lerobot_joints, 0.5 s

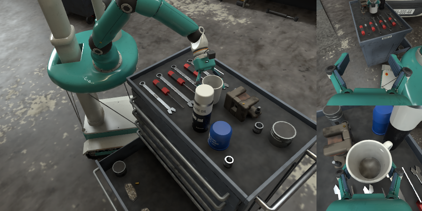R joints 18 26 99 93 -58 116, 505 -547 918, 14 -75 -64, -98 -19 0, 76. L joints -8 1 126 55 45 65, 403 28 1044, 23 -84 -50, -97 -21 -10, 96. Torso joints 452. Camera 254 -1184 1574, 4 67 -74, 99 -12 -6
{"right_j1.pos": 17.5, "right_j2.pos": 25.8, "right_j3.pos": 99.3, "right_j4.pos": 92.9, "right_j5.pos": -57.6, "right_j6.pos": 115.5, "right_grip.pos": 79, "left_j1.pos": -7.9, "left_j2.pos": 1.5, "left_j3.pos": 126.4, "left_j4.pos": 55.2, "left_j5.pos": 44.8, "left_j6.pos": 65.4, "left_grip.pos": 100, "t1.pos": 452.2}

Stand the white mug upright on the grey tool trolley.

{"right_j1.pos": 19.0, "right_j2.pos": 28.9, "right_j3.pos": 100.2, "right_j4.pos": 89.2, "right_j5.pos": -56.3, "right_j6.pos": 120.5, "right_grip.pos": 69, "left_j1.pos": -8.0, "left_j2.pos": 1.6, "left_j3.pos": 126.4, "left_j4.pos": 55.1, "left_j5.pos": 44.7, "left_j6.pos": 65.4, "left_grip.pos": 100, "t1.pos": 452.3}
